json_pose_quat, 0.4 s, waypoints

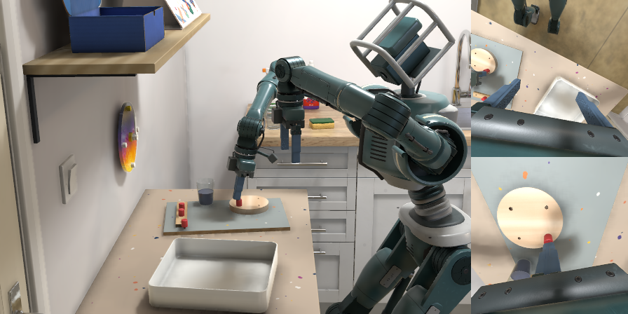R 500 -117 65, 21 2 -98, -5 100 0, 0. L 403 166 276, 0 0 -100, 0 100 0, 110. Base. Camera 779 1783 766, -14 -95 -29, -99 15 -2
{"right": {"position": [0.500, -0.117, 0.065], "rotation": [0.105, -0.026, 0.994, 0.005], "gripper": 0.000}, "left": {"position": [0.403, 0.166, 0.276], "rotation": [0.001, -0.001, 1.000, 0.000], "gripper": 0.110}, "base": [0.000, 0.000, 0.000]}

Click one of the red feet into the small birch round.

{"right": {"position": [0.500, -0.117, 0.068], "rotation": [0.106, -0.026, 0.994, 0.005], "gripper": 0.030}, "left": {"position": [0.404, 0.165, 0.277]}}
